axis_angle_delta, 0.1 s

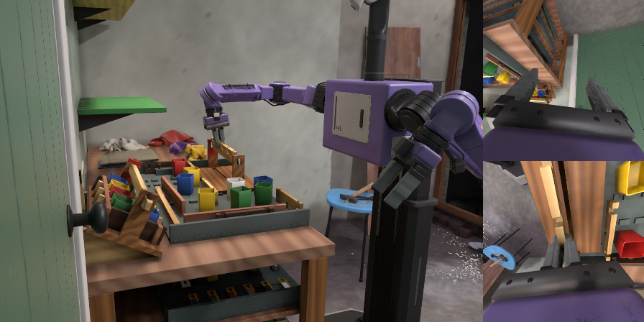R 425 -465 154, -18 -1 -98, 98 -1 -18, 11. L 340 445 210, 52 -24 -82, 42 91 0, 94. Base. Camera 920 1124 470, -34 -91 -23, -94 35 1

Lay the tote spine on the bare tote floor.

right position: -0.1 0.0 -5.1; rotation: 0.14 -0.91 0.40 0.4; gripper: 0.6
left position: 0.0 0.0 0.0
base: 0.0 0.0 0.0
